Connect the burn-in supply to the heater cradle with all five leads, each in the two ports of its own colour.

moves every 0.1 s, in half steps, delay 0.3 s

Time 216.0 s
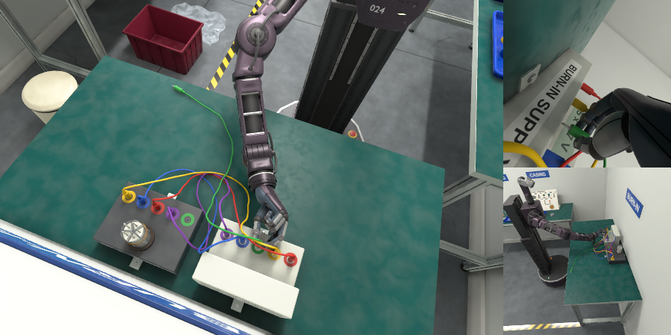C564 R512654284456508411589491455007t512529604i520548606m506550605r491536547l482535542e507616390

hold
hold
hold
R503502501505500502500
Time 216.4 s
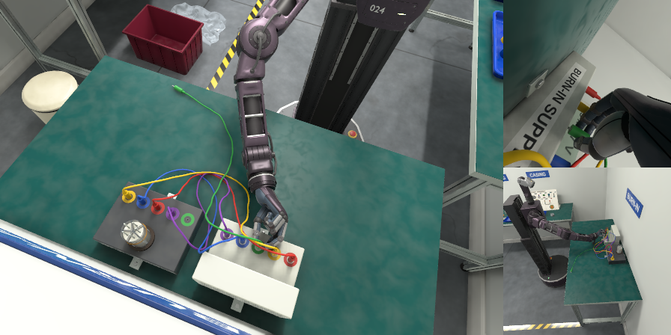C564 R513656284456508411589491455007t512529604i520548606m506550605r491536547l482535542e508617389

R503506501509498504500
R503510501509498504500
R501514502509500504500
hold
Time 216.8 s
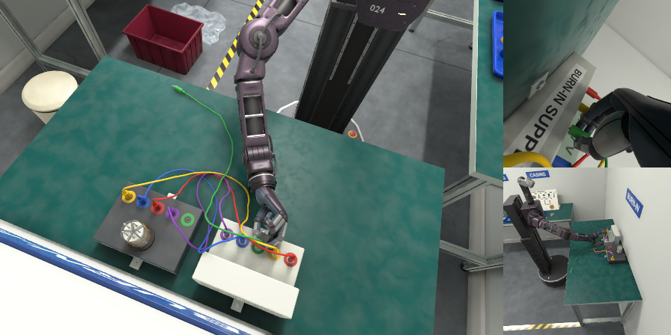C564 R513656284456509411589491455007t512529604i520548606m505550605r491536547l482535542e508617389

hold
hold
Rt505524490i497486495m499489495
hold
